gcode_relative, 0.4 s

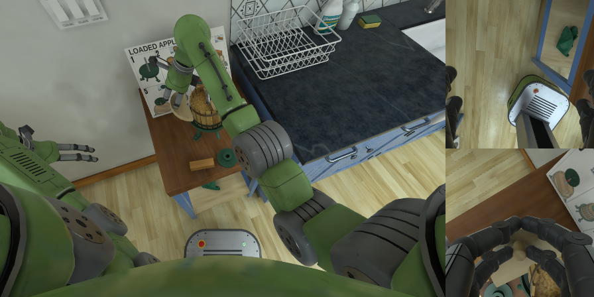R 558 172 1055, 5 40 -91, 99 -14 0, 0, tips 18 -4 146, 18 8 146, -18 13 147, -18 -15 147. L 340 485 990, 15 -4 -99, 48 -87 10, 126, tips 18 74 147, 18 -74 147, -18 -74 147, -18 74 147. Base. Head 0 62. Camera 97 2 1567, 47 0 -88, 0 -100 0

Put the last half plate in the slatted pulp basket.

T1 G91 G1 X49.2 Y-42.3 Z-8.1
